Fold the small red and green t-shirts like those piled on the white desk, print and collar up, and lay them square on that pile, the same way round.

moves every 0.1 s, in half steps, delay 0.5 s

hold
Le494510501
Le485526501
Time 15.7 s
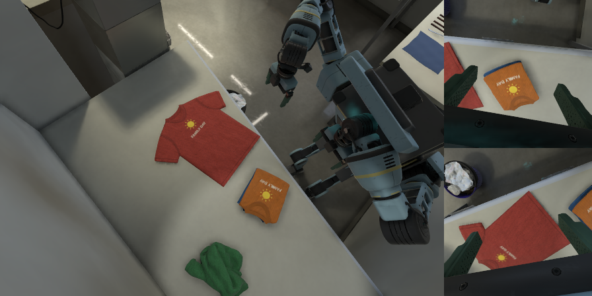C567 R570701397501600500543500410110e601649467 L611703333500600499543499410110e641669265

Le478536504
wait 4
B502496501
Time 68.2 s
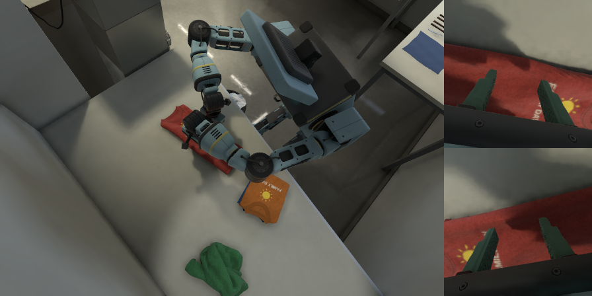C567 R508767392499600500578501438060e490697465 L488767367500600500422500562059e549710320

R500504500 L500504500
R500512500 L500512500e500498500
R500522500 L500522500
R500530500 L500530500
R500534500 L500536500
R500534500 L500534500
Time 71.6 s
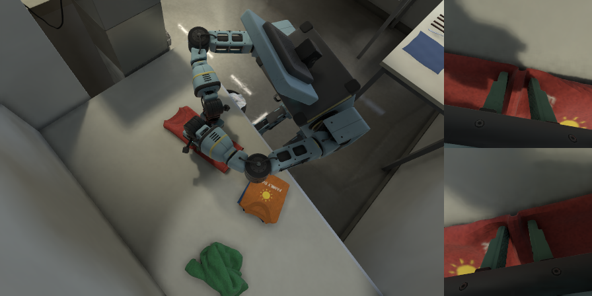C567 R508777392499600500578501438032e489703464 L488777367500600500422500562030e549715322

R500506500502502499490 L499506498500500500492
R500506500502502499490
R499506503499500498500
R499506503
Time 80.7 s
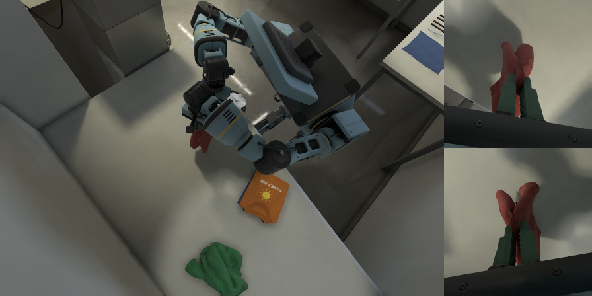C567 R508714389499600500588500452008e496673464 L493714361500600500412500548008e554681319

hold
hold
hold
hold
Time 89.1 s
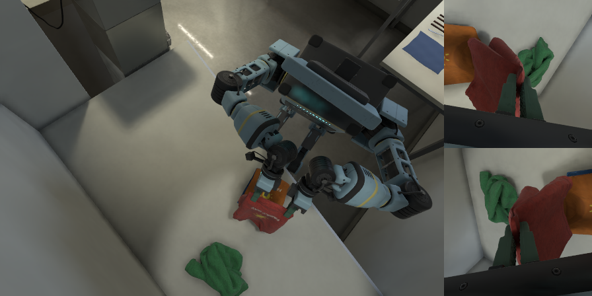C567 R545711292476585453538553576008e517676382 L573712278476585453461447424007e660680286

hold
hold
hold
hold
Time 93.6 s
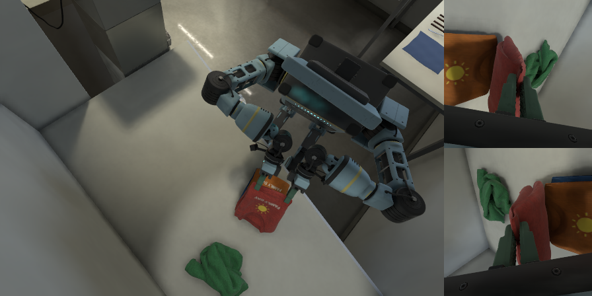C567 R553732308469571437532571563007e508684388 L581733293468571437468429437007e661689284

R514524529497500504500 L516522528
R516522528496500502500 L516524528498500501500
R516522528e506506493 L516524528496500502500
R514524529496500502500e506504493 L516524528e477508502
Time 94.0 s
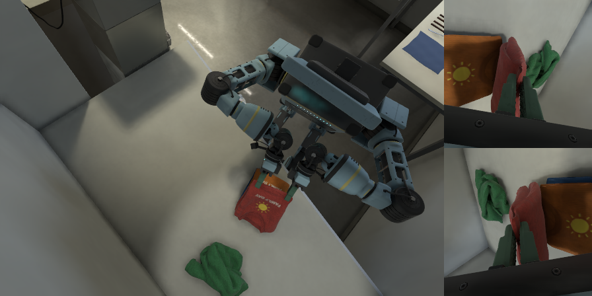C567 R554735311469570435531572562007e508686388 L583736297468570436468429438007e660689284

R512526525495500503500 L515526526496498502500e478494504
R511530523496500502500 L513528523496500502500e471484514
R510530522496500502500 L510530522496500502500e472480511
R509532520495500503500 L512532521495500503500e467482514
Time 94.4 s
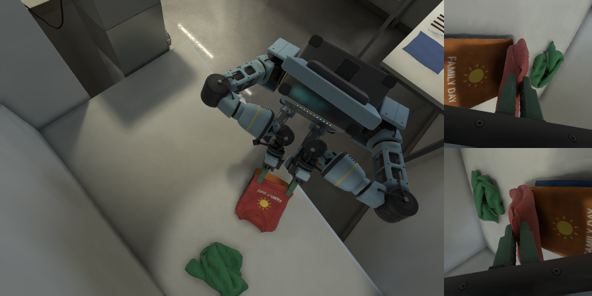C567 R558741318468568434530573561007e508688387 L586741304467568434469426440007e656692284

R512532521495500504500 L512532521495500503500e460488519
R509530520495500504500 L511530519495500503500e460490519
R509532518495500503500 L511534519496498502500e462504514
R508534516495502503500 L510534517496498502500
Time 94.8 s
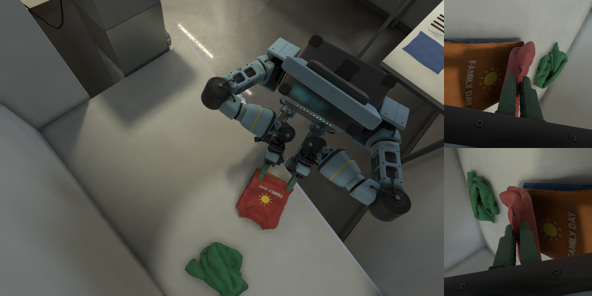C567 R560746323467565432529576559007e508691385 L589747309466565433470424442007e650690286

R506532513493502503500 L506532513495500503500
R505530511495500503500 L506530508495500503500
R503522507496500502500 L503520507496500502500
R503514505497500504500 L503514505498500501500
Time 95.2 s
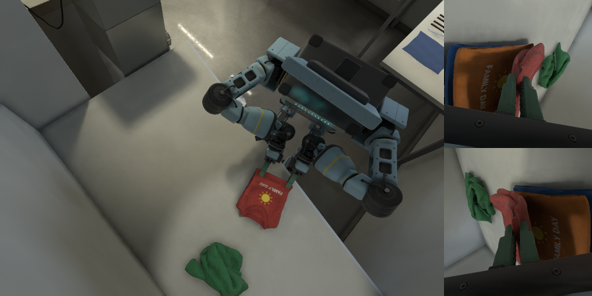C567 R562753328465562430528578556007e510696382 L591754313464562430472421445007e642689290

R501506502 L504506503498500501500
R500502500 L503502501
hold
hold
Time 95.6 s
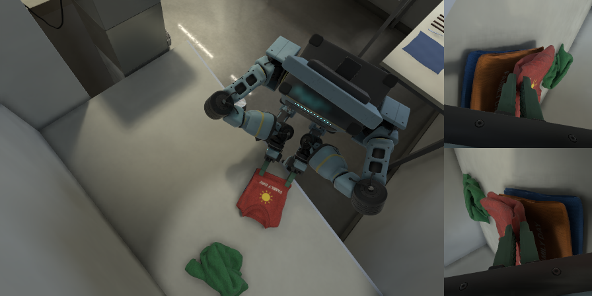C567 R564760330464559427527581552007e512702380 L592760315464558427474419448007e637694292

hold
R501500502502500499500 L501500502
R503502505 L503502505502500499500
R505504511504500498500 L507504510505500497500e498494501
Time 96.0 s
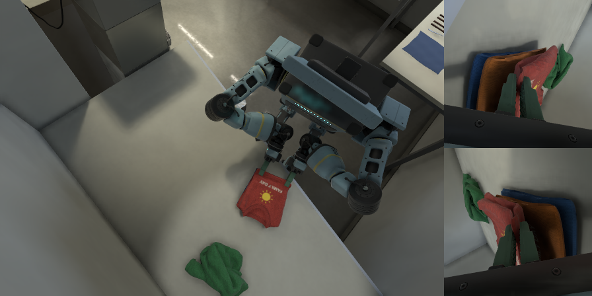C567 R564761330463557427525582551007e513703379 L593762316463557427474418449007e636696292

R506506513505500497500 L508506512507500497500e494484505
R503504512505500497500 L507504510505500496500e492482506
R502502508504500498510 L503502507504500498510e493488508
R502500504504500498500 L503500505504500498500e497490504
R501500502504500498514 L502498504504500498510
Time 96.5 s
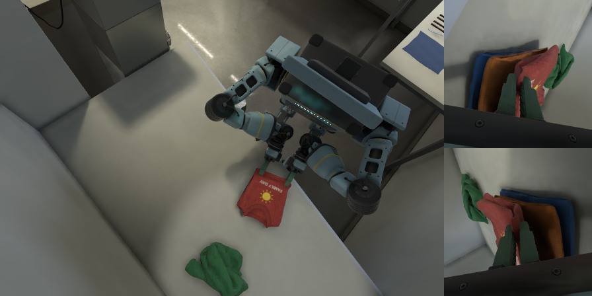C567 R565762332464559428526581553007e512703379 L593762317464559428474419447007e635695292

R502498504504500498500 L501498502504500498500
R503498505505500497500 L502498504505500497500
R507496510509500496500 L505496511509500496500
R510496515514500493500 L509494518514500493500
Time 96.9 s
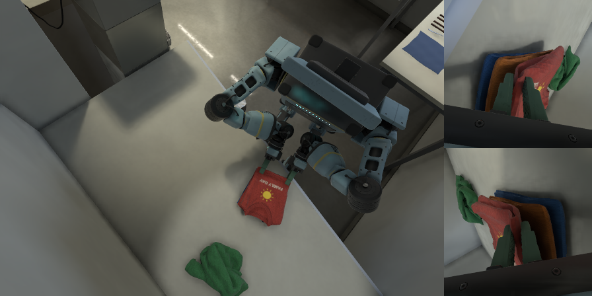C567 R565762334465562430528578556017e512704380 L594763319465562430472422444017e634692293

R513492523519500489500 L513492523519500489500
R513488527523502487500e492480511 L515488526523500487500
R513484527527500487500e494474512 L516484528525500488500
R515478526527500487500 L515478526527500487500
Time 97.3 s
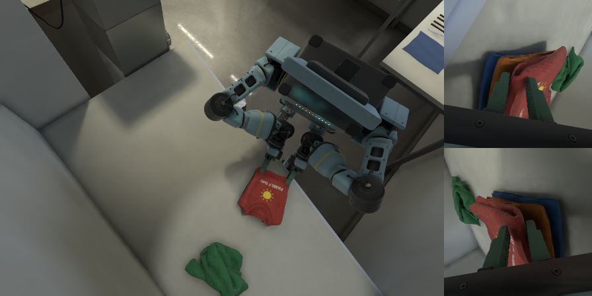C567 R566762335467567434530574560025e511703380 L595762321467567434470426440025e636691292

R512464521526500485500 L510464522526500485500
R508450516526500485500 L507450514524500486500
R500436504527500487500 L502436504524500486500
R495428494527500487500 L496428491526500485500
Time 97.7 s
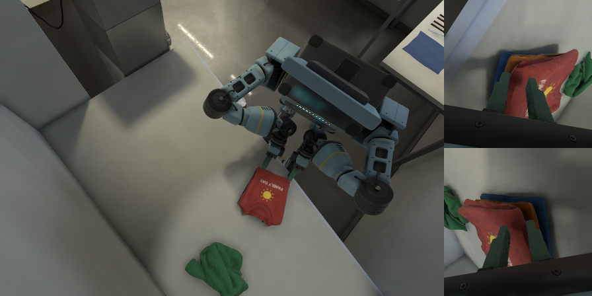C567 R569759341474581447536559572025e510699383 L598759327473581448464441428025e641689290

R491428480527500487500 L491428480527500487500
R488436475525500488500 L486436476523500489500
R490462485514500491500 L490462483514500493500
R496488495
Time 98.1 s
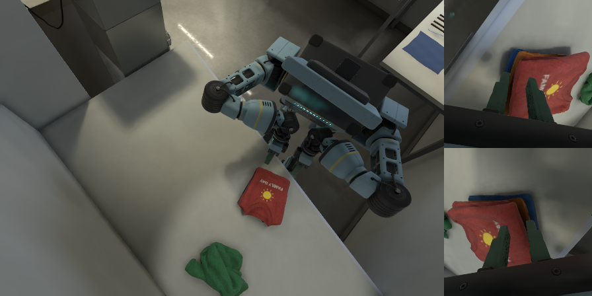C567 R570749344481591463540542581025e507692387 L599749329481591462459458419025e651683288

L500500500
hold
B500500499
B502502493
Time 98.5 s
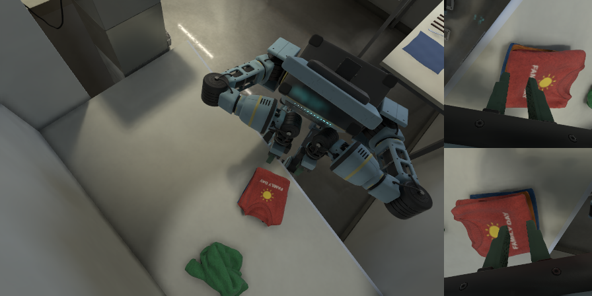C567 R569735340489597478543524587025e507687389 L597736325489597479456476413025e661680286

B506506483
B510511470
B514515459
B518518448
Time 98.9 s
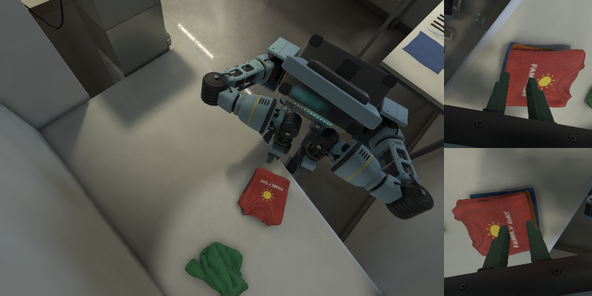C567 R568735340490597478543524587025e507687389 L597736325489597479456476413025e661680286

B521521439
B523523433
B525524428
B526525426
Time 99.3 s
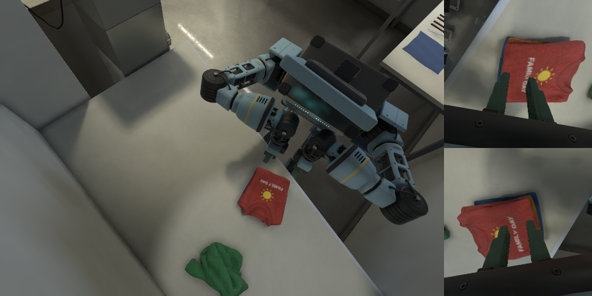C567 R563735340488597479550525583025e506687395 L591736323487597480449476417025e651680279

B526525425
B526525426
B525524429
B523522435
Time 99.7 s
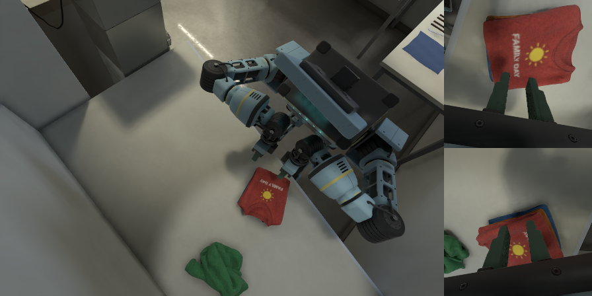C567 R551735342484597482566525571025e506687407 L575736320483597483434476429025e624680265

B519519444
B516516453
B512512463
B508508475
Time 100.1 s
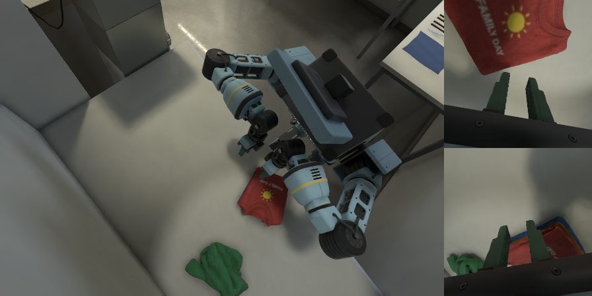C567 R538735348480597486580525554025e509687421 L556736321480597487419476446025e592680255

B504504488
hold
hold
R498498510500502500500 L492498484500498500504 B500500500
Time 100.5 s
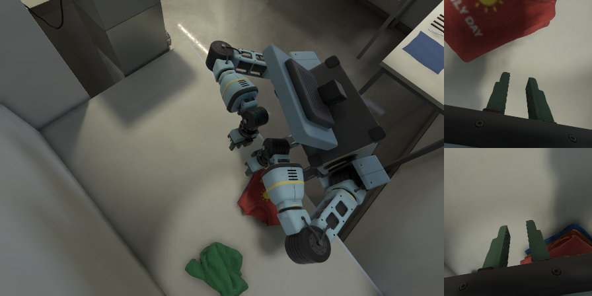C567 R530735353478597489588524542025e512687430 L544736323478597490412476458025e570680254

R495496518501504497503 L484496466501496497512
R495496522502506495500 L479496455503496496500
R494496525502506495506 L476496449503494496511
R492494530501508493500 L473494444502492495500
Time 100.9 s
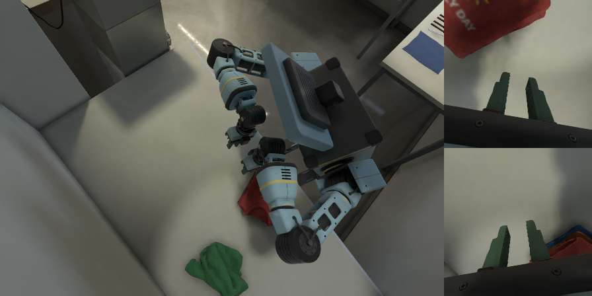C567 R530735354478597490588524540025e513687431 L543736324478597491411476460025e567680254

R492494535503510492503 L470492437503492492510
R491494537503512492500 L468492433504492494500
R491492537503512492503 L467492430504490494511
R491492537503510492500 L466492428504490494500e534506473
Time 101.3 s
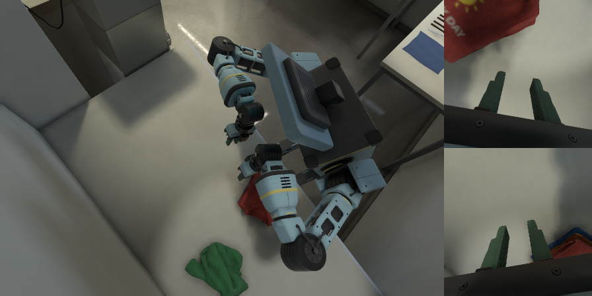C567 R528734359481598491591521536032e513687436 L538735314481598492413479456048e572683247

R492494539503510492503 L466494428504490494510
R492494539501510493500 L465492426502490495500
R491492537501510493503e514494538 L465492426502492495511
R491492537503512492500e512498534 L464492429504492494500
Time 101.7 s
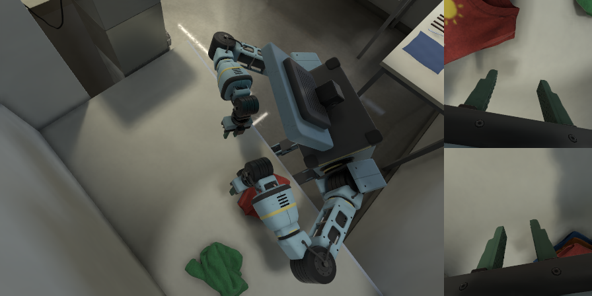C567 R526733366486599494594515529038e514688444 L532733300487599494414485451069e579686239

R491492537503512492503e512502534 L466494428504490494511
R490494540503510492500 L466494428504490494500
R488492541503510492503 L464496429504490494509
R490492540503512492500 L465502430502492495500
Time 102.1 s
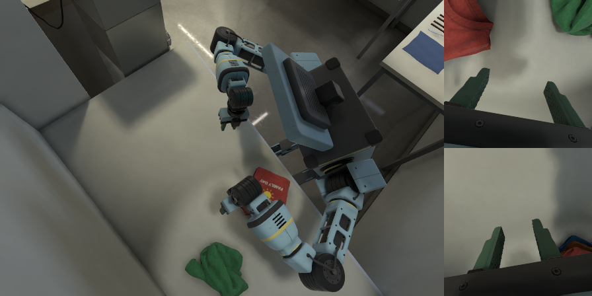C567 R525731375491600496597510522044e517688452 L524732284492600496417491444090e585688235

R488494541504512494505 L464508433502492495500
R486494540503512496500 L463518436500492496500
R482494542500514500505 L459526437499492498500e481506511
R481494544500516500500 L461534441498492501500e485508510
